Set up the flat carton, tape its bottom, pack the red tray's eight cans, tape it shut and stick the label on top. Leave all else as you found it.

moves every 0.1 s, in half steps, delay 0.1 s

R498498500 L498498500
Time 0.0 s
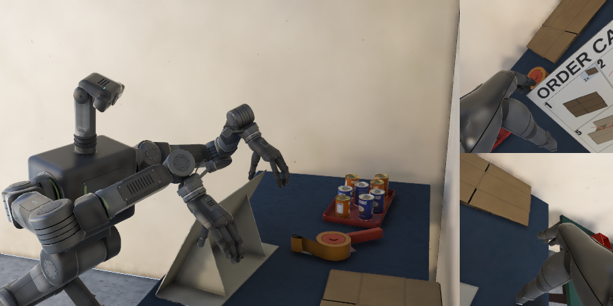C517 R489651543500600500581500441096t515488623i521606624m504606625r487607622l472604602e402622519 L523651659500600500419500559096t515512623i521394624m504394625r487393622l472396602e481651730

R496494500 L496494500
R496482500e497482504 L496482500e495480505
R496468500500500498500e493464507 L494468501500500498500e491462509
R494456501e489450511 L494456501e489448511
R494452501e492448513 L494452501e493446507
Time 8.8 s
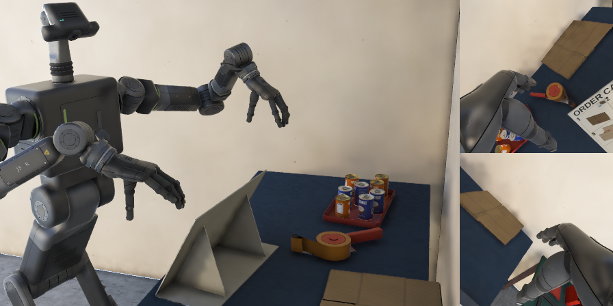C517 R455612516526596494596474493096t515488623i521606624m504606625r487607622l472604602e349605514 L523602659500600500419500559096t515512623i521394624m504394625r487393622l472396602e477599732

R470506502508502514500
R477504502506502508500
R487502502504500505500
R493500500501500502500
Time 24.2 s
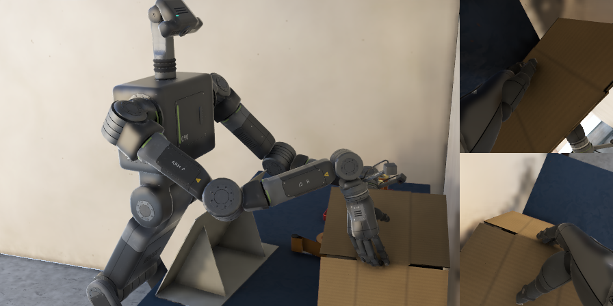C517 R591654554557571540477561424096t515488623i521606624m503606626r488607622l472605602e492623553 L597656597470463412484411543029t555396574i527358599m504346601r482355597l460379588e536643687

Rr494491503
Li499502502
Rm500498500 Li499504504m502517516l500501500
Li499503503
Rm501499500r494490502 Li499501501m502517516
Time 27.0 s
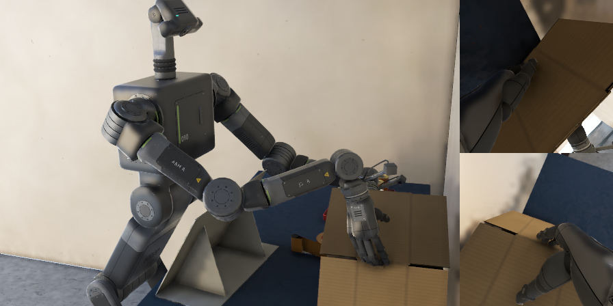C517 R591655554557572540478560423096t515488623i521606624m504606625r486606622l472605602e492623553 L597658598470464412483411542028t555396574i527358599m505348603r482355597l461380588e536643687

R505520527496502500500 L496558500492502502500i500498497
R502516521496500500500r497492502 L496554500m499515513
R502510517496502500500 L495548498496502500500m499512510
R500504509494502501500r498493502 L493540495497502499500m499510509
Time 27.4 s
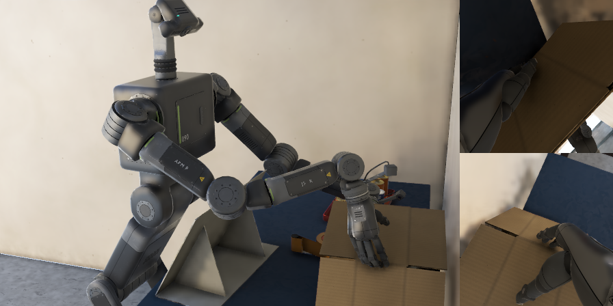C517 R592658558555575536476555420096t515488623i521606624m504606625r483604623l471604602e494624556 L598671600470462412484412544025t555396574i527358599m505355610r482355597l461380588e537643682

R497496499493502499500r500494501 L492530493502502499500
R492486480494500501500r501496500 L492518489510500497500
R485478458492500502500r502498500 L492508484518500495500m500504503
R482470444490500503500r502501500e491484466 L492502484520500494500m500501500
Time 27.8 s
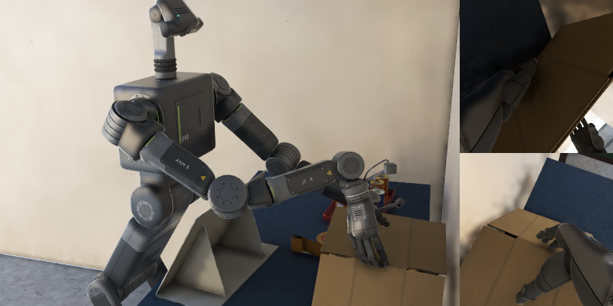C517 R592657557555578531475551418096t515488623i521606624m504606625r484599623l471604602e494623557 L597677598469466411482410540022t555396574i527358599m504361616r482355597l461380588e538641678

R480472440489500501500r501505499e489486463 L493500486520500494500m500498498
R479476439492502502500r502506499 L494500489520500494500m501497497
R479482439494502501500r502505499 L497500495517500493500m501496497
R479486439494500501500 L498500501515500494500m500492493
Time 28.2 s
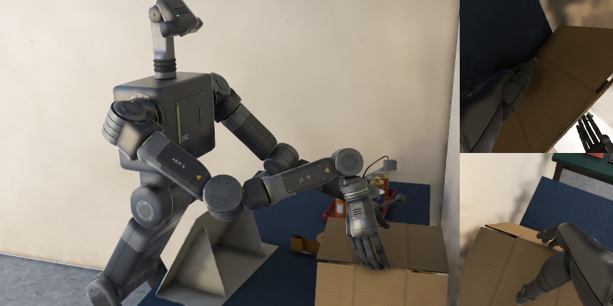C517 R588653545554580526474545415096t515488623i521606624m504606625r486605622l472604602e492621550 L596678596468480407479406528023t555396574i527358599m504359613r482355597l461379588e537643681

R478492437494500501500 L499500507512500496500m500490491
R478496437 L500500509510500497500m500492491
R478496441496500502500 L501500511510500497500
R486498460 L499500507r500501501
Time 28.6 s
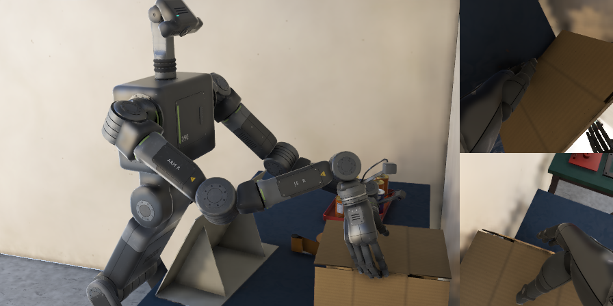C517 R584652532553582523473542413096t515488623i521606624m504606625r487606622l472604602e489621544 L597679597468488406476405520028t555396574i527358599m505348604r482356598l461379588e537642683

Lm500499500
R497498499 Lm500500501r500500499
Lm499498498
hold
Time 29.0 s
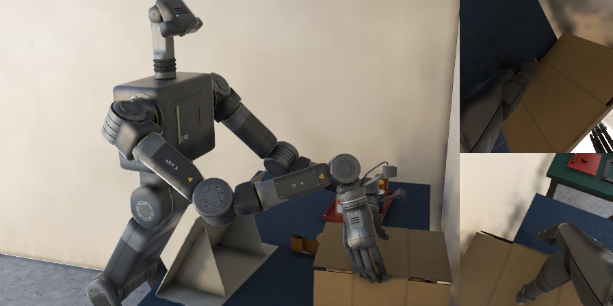C517 R583652529552582523473541413096t515488623i521606624m504606625r487606622l472604602e488620542 L597679597468490406476405518028t555396574i527358599m505349605r482356598l461379588e538642684

Lm499497496r500499499
Lm499496496
Lm498496495
hold
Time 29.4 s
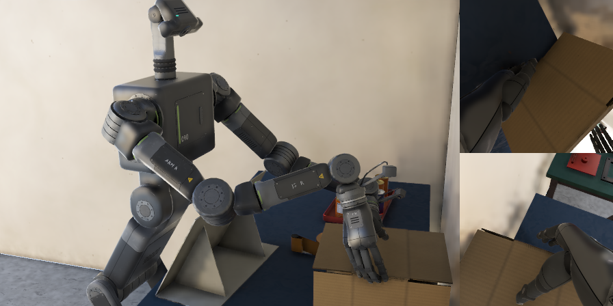C517 R583652529552582523473541413096t515488623i521606624m504606625r487606622l472604602e487620542 L597679597468490406476405518028t555396574i527358599m505348604r482355598l461379588e538642684

Lm498496494
Rt509505502i500504499m500502500
Rt540530500i501512494m500512498r500505498l500501500 Lm498495493
Rt558560485i504527483m500526493r498515494l497504497 Lm498495492
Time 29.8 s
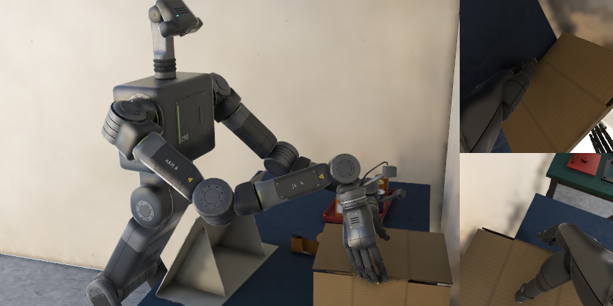C517 R583652529552582523473541413096t522491624i521607624m504608625r487607622l472604602e488620542 L597679597468490406476405518028t555396574i527358599m505349605r482356598l461379588e538642684

Rt546583465i505534475m500536484r497524488l493511491 Lm498494492
Rt504585453i504524481m500529483r496526484l490517485 Lm498494491r500499499
Rt482557466i502512489m500519485l491514487 Lm498494491l500501500
Rm500509491r498510491l495508492 Lm498494490
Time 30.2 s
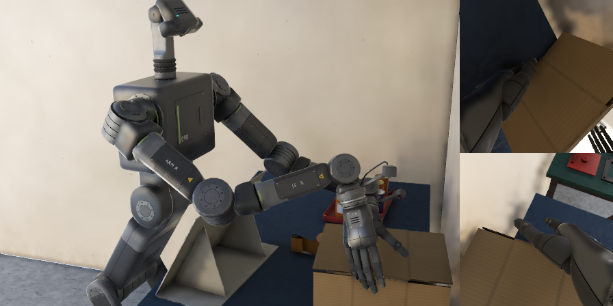C517 R583652529552582523473541413041t574587584i526640601m504647609r484635607l464616594e488620542 L597679597468490406476405519028t555396574i527358599m505348605r482355598l461379588e538642684

Rt488509495i501503496r499508492l497504495 Lm498494490
Rt494504499i501503496l499501498 Lm498495490l499496495
R492494493512490493500 L496492500504498495500m498495489
R483490484528476485500l499503496 L494480497508496489500m498495489
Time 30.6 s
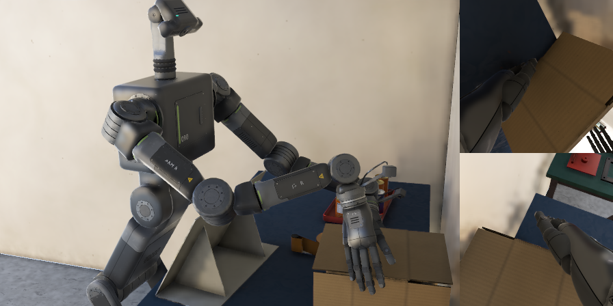C517 R583652529553582523474542413029t557603575i527641600m504653602r482645598l461619590e488620542 L597679597468490406475405518029t555396574i527358599m504348602r482355597l461381590e538642684

R474488475538466478500 L489468492510494484500m498492487
R473484474542462476500e448514457 L488460490510494481500m500499500
R474484475542462476500e458506463 L487460489511494483500m502503508
R476484476542462476500 L490462489510494484500m502505511e503492528
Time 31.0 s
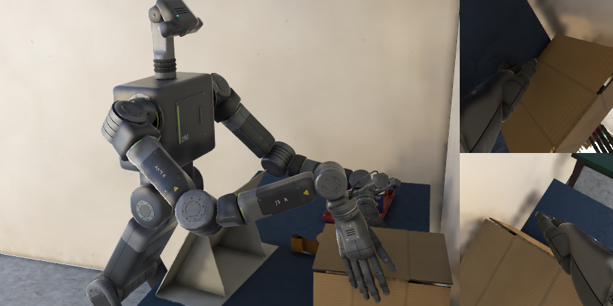C517 R579649526554564554500565424029t556604575i527642599m504653602r482645598l460620589e479624535 L595674596471500404465407511031t555396574i527358599m503342593r482355597l461380588e536644690

R477486478542464476500 L488464490509494482500m501504507
R479486477542464476500 L489464492509494482500
R480492483540464477500 L488460490510496484500
R482498487536466479500 L489456488510496484500
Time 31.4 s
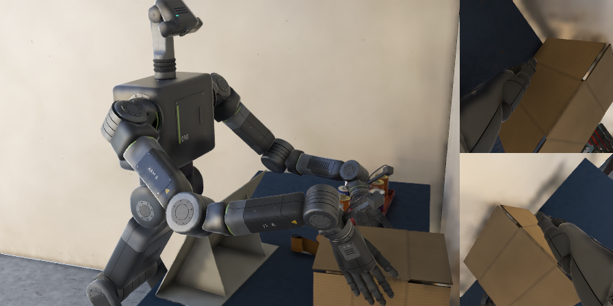C517 R575646522545536582528581448029t556604575i527642599m504653602r482645598l460620589e475623531 L594667594475510404454411503029t555396574i527358599m504347602r482355597l461379588e536643696

R488524504527474483500 L490440481507496487500
R497552520517484489500 L488424473504498491500
R499554523509492495500 L490434476
R499528512 L493464488
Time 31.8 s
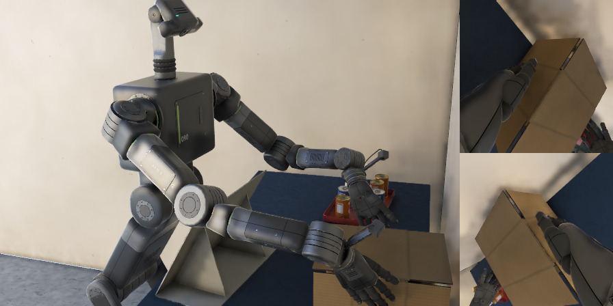C517 R573651524534517593543585469029t556604575i527642599m504653602r482645598l460620589e480618532 L592655589479516404447415498029t555396574i527358599m504347602r482355597l461379588e538640696

hold
hold
hold
R496498502
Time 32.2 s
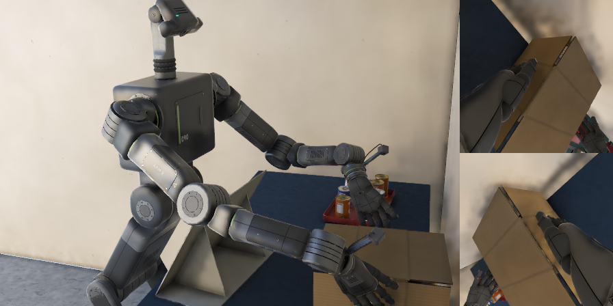C517 R573653524533516593544585470029t556604575i527642599m504653602r482645598l460620589e481618533 L591653588478516404447415498029t555396574i527358599m504347602r482355597l461379588e539639695

hold
L498500501
hold
hold
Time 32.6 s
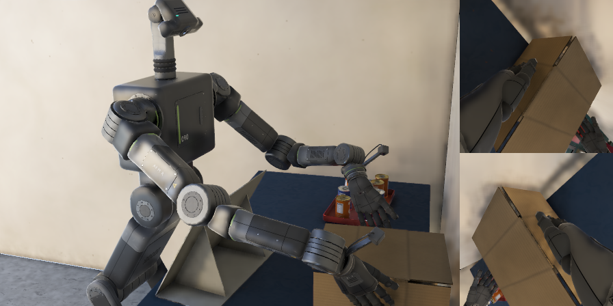C517 R573653524533516593544585470029t556604575i527642599m504653602r482645598l460620589e481618533 L591653588478516404447415498029t555396574i527358599m504347602r482355597l461379588e539639695

hold
R502494526502498499500 L487494471498500501500
R509490547504496498500 L477492444496502502500i500498498
R507490548504496500500 L477488444i500497497
R503486528504498498500 L487488471496502500500
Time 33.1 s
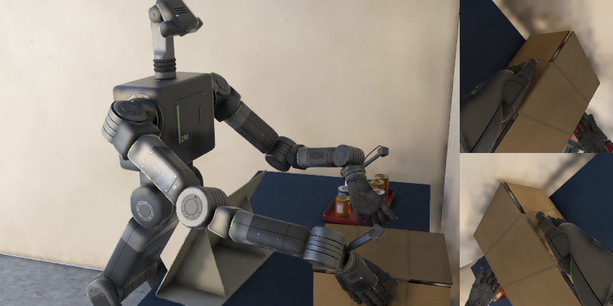C517 R574653529532515593544585471029t556604575i527642599m504653602r482645598l460620589e481621534 L589653583478515404447415499029t555396574i527357599m504347602r482355597l461379588e539640691

R499478514i500501498 L493476490i500500499
R499462512m500499502 L493460495r500501501
R498434510i500496504 L495430496m501504505
R498410510i500499500m500497504 L495410496m501505506r501502502
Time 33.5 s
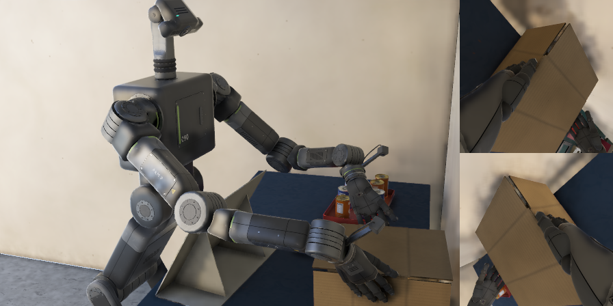C517 R574649531533515593544585471032t556604575i527644596m504656599r482645597l460620589e479623535 L588649580478515404447415499032t555396574i526356596m504343598r482354596l461379588e540639689

R500390509i500496504 L495390494i501501501l500501500
R498386510i500496503 L493384495i501500499m501506507r501502502e536458488
R498382510i501500498m500497504 L493380495i501501500m501506507
R499384512i501500497m501496504 L493380495i501500499m501507508r500502503l499496495
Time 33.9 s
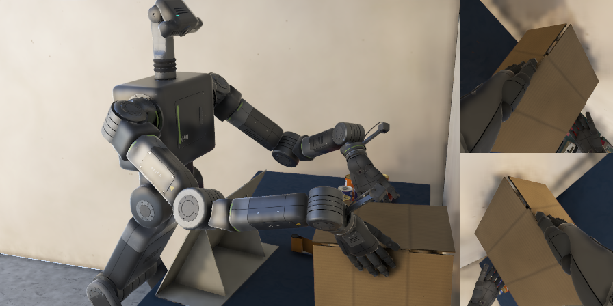C517 R574631531533515593544585470031t556604575i526643598m504655600r482645597l460620589e479619532 L589631580478515404447415498031t555396574i527356597m504344599r482355597l461381590e546633687

R500380509m501497504 L493380495i500500498
R500382509i501499499 L493382495i500499497m501507508
R497380508i501501496m500495506 L493382495i500498496
R498382510i501499501m500492508 L494380497i501498495m500507508r500501501
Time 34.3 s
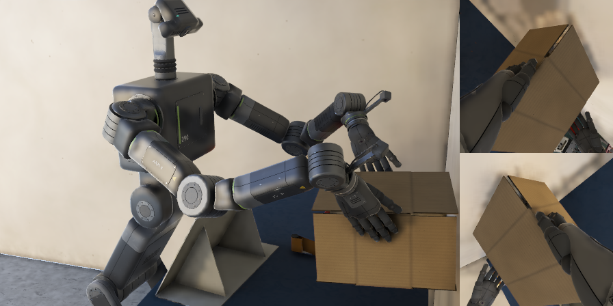C517 R574609531533516593544585470032t556604575i527645593m504657598r482646596l460620589e483610530 L588609580478515404447415498030t555396574i527357598m505345601r482356598l461380589e553623683

R497382511m501492509 L492382497i501497494
R493388513i500499504m501492509 L487388500
R478404523i499499503r500498502e505454493 L472404508i499501501m500507507r500501500e518450491
R460420532i499499503m501492509e492484489 L456420519i499501502e513462500
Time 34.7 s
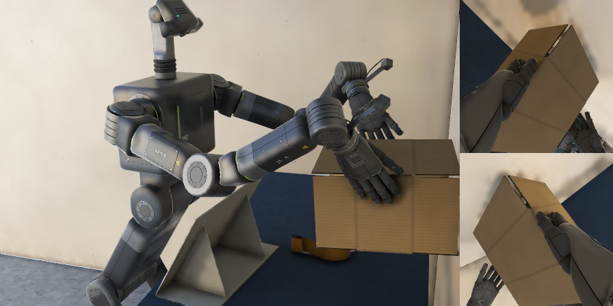C517 R574587531533516593544585470032t556604575i528645594m504656598r482646596l460620589e486597529 L588588580478515404447415498032t555396574i528354593m504345600r482356598l461380588e558611678

R437444544m501491510e468518474 L431444532i499501503m501508509r500500501
R419460552m501491510e443534460 L413460541i500502503m501509510
R407474560i499498503m501490510e428538454 L403472549i500501502m501510511
R409480559m501490510e431528459 L404478546
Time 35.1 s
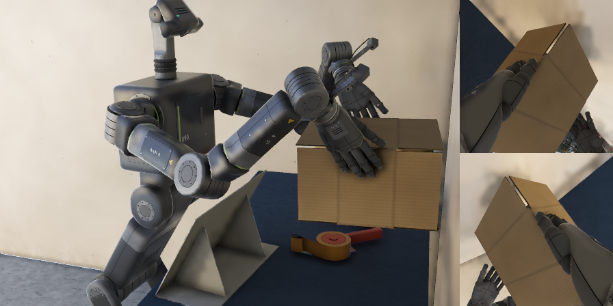C517 R563576537533516593544585470031t556604575i527644596m504655600r482645597l460620588e480598523 L577576586479515404447415498031t555396574i527356596m504344599r482354597l461379588e560606681

R439488543506494499500i499499501m501490511e456516476 L434488530m501510510r501501501
R475494525i499499501 Li500501501m501511511
L493498499r501500500
Ri499499500m502489511l500502497 Lm502511511
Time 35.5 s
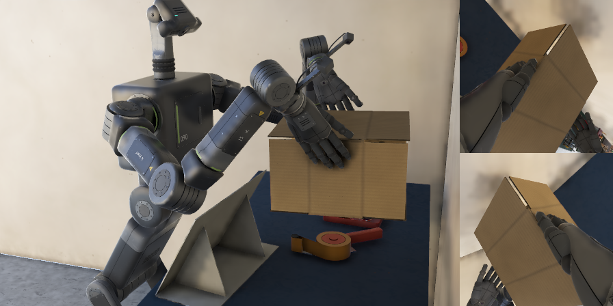C517 R550573544533516593544585470031t556604575i527644597m504655600r482644598l460621588e469601517 L565573593479516404447415498030t555396574i527356597m504346601r482356599l461379588e560607685

hold
Ri499498501m502489511 Lr500500498 B499501500
Ri499498503m501489512r500501500 Lr500500498 B495504500
Lr500500498 B489509501
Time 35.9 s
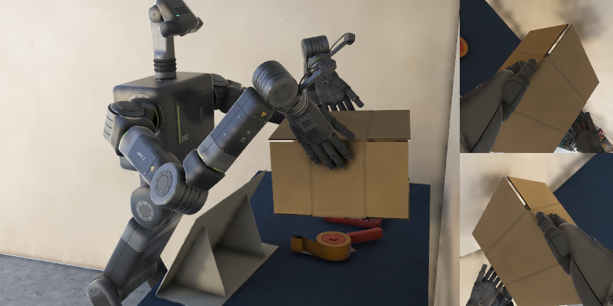C517 R551574544533516593544585470030t556604575i527643596m504654600r482644598l461620589e470601517 L565574593478516404447415498030t555396574i527357597m505346601r483356599l460379588e560607685

Ri499498503m502488512 Lm501511511r500499497 B482515502
R498492522i499499501m502489511 Lr500499496 B477520502
Lr500498495 B471524502
Rm502488511 Lr500497494 B466529502
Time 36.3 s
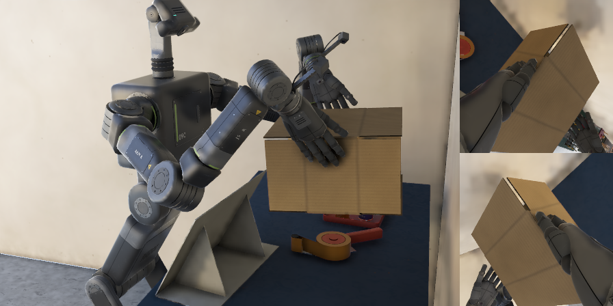C517 R548574552532516593544585470030t556604575i527643598m504654601r482645598l461620589e467601525 L562574601479516404447415497030t555396574i527357597m505346601r483355598l460379588e556607694

Lm500512512r500499500 B462532503
B458535503
Rm502488512 Lr500502504 B454538504
Rm502487512 B450542504
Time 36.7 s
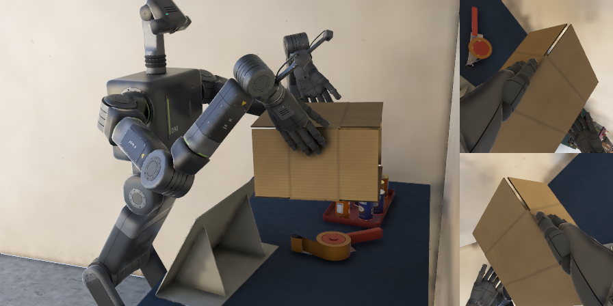C517 R541574572532516594544585471030t556604575i526643598m504653601r482645598l461620589e460601544 L555574622480516403447415497030t555396574i527356596m504346601r483354595l460379588e548607714

B448544504
Ri500501500 B445546504
Ri500501499m502487513 Lm501513513l500501500 B444546504
B444547504
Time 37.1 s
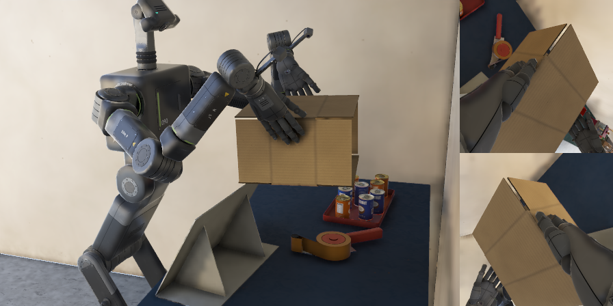C517 R530574600530516594544585471029t556604575i526643597m505653602r482645598l461620589e450601571 L544574650481516403447415496030t555396574i527356596m504346601r483355597l460379588e536607741

Rm501487513 L495498489i500501501 B443548505
Rm501488512 Ll499496495 B444547505
Lm501513513 B446545504
B448543504
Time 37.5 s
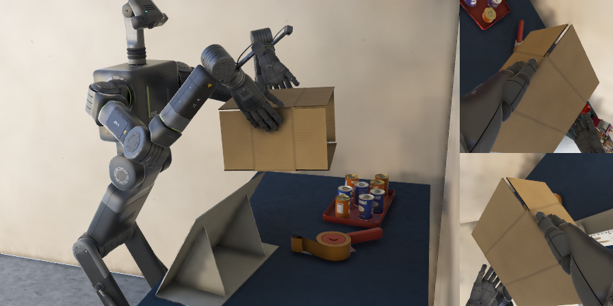C517 R519574630529516594545585472030t556604575i526643597m505654601r482645598l461620588e439601600 L532574680482516403447415496030t555396574i527357597m504346601r483355598l461381590e523607771

Rm500487513 Li500500501 B449542504
Lm501513513 B453539504
Rm500486514 B457537503
Li500503503 B461533503
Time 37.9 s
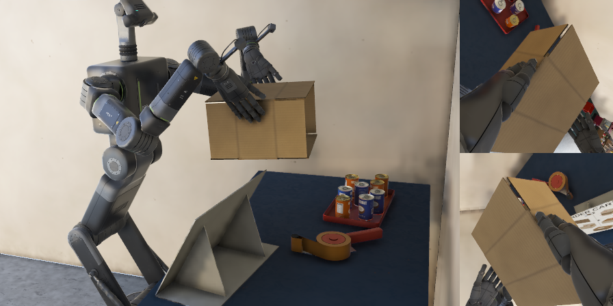C517 R508573657528516595545585472030t556604575i526644597m504654601r482645598l461620588e429601626 L520573707483516403447415495030t555396574i527356597m504346601r483355598l460380588e511607798

Rm501486513 Li500503504 B465529502
Rm501487513 Li500502502m501513512 B470525502
Li500501500 B475521502
Rm502486513 Li500501501 B481516502
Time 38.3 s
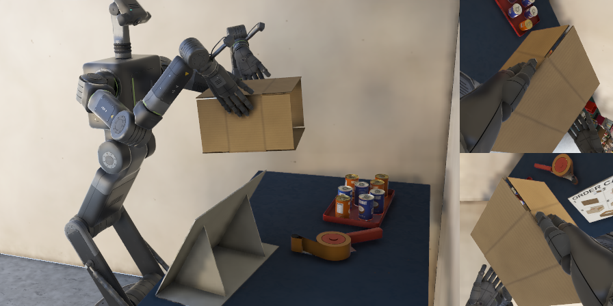C517 R501573676528516595545585472030t556604575i526644597m504654601r482645598l461620588e421601644 L513574726484516403447415495029t555396574i527358599m505347602r483355598l460380588e502607816

Li500498498m500512511 B487511501
Li500498498 B494506500
Li500498498
Rm501486513 Li500500499
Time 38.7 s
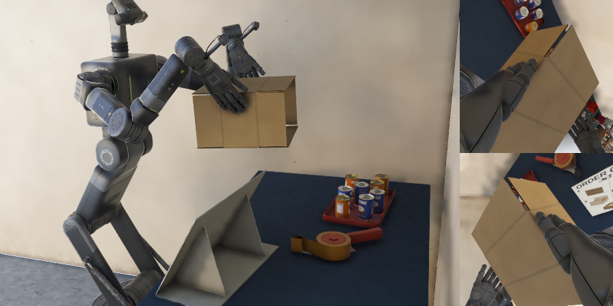C517 R497573683527517595545585472030t556604575i526644597m504653602r482645598l461621588e418601651 L509573734485516403447415494030t555396574i527356597m504347602r483355598l460379588e498607824

hold
Li500501501
hold
hold
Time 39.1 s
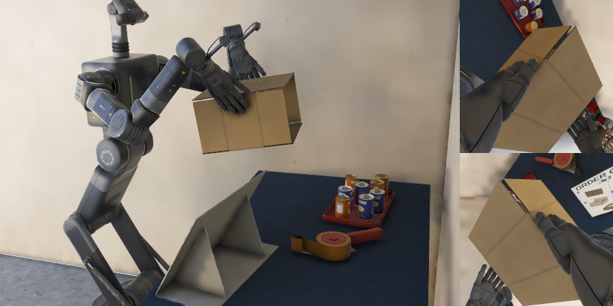C517 R498574682527516595545585473030t556604575i526644597m504653602r482645598l461621588e418601651 L510574732484517403447415494030t555396574i527356596m504346601r483355598l460379588e498607824

Rm501487513
hold
Lm501513513
Rm501487513
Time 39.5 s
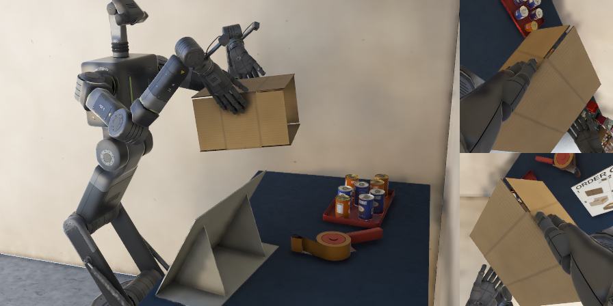C517 R498574683527516595545585472030t556604575i526644597m504654602r482645598l461621588e418601651 L509574733484516403447415494030t555396574i527356597m504346602r483355598l460379588e498607824

Rm501487512
R500498535507502497500m501486513 L505500511492510501500
R503504573509510496500m501487512 L526508539490522502500m502514513
R505512603510516498500m501486513 L542518558490530502500
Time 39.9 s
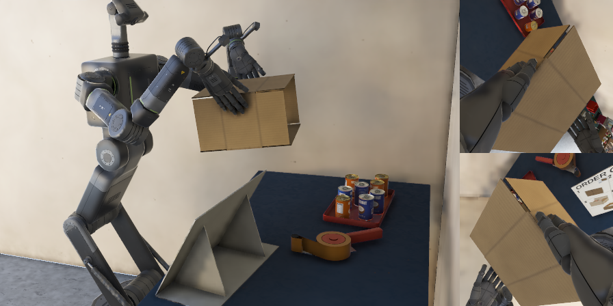C517 R498574683529516594545585472030t556604575i526644597m504654601r482645598l461621588e418602651 L510574733483516403447415495030t555396574i527356597m504346601r483355598l460379588e498607825

R506520611510518498500 L546528563488532503500
R507536598512514497500m501484515r500498502 L535542548488528503500r500499499
R505556574511508495500m501483516 L519560528488522503500i500501501m501516515r499499499
R504574549i501498502r500498501 L503578507490516502500m501517516
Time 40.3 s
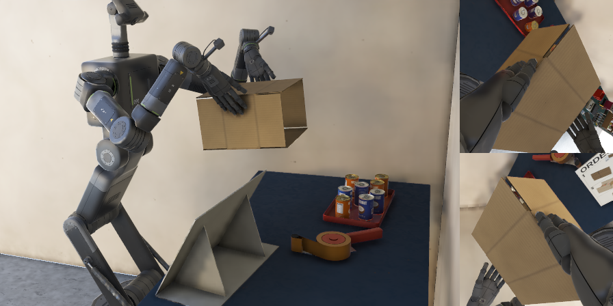C517 R499579700542515589541585466032t556604575i526645595m504656599r482646597l461621588e418609653 L519580746468515406448415504032t555396574i527355595m505344599r483354596l460379588e495612835

R502588530511496495500i501498503r500499500 L494592492490512502500m501517517r499501501
R502598523i501498503 L488600483i500503504r500502502l500501500
R501602522i500497503r501499502 L485602482i500504504m501518518r500501501
R502606523i500498502r501498502 L484604483i500504505m501519519r500502501l500501500
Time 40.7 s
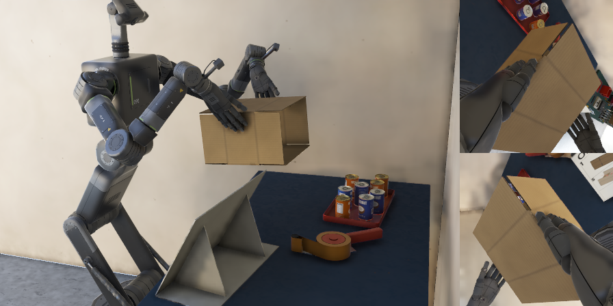C517 R500596704546515588539585465032t556604575i527645595m504656598r482646596l461621588e412620655 L522597749464515408447415507033t555396574i527354594m504343598r482353595l460380588e489622840

R504604523m501482518r500498502 L484604483i500505505m501520519r500503503l499496495
R504604524i500496505r500498502l500499500 L483604481i500505505m501521520r500504503l499495494
R504604524m501481519 L483604481i499505506m502522520l499495493
R503604525i500494506l499503496 L482606480m502522521l500497496
